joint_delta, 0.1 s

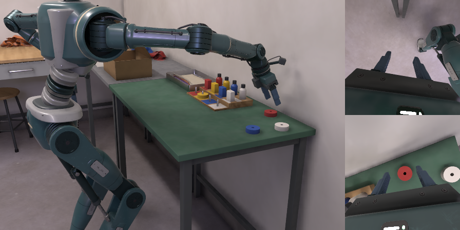R joints 88 44 -107 56 -95 53 36, 660 -419 848, 41 -12 -90, -31 -95 -1, 71. L joints 87 116 -147 132 41 -44 18, 128 396 702, 8 -3 -100, -31 -95 1, 60. Torso joints 352. Base. Camera -447 -1420 1305, 51 79 -34, 84 -54 -1

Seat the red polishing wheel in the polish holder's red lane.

R491498500494500492498497 L500500500500500499500500 B500500500
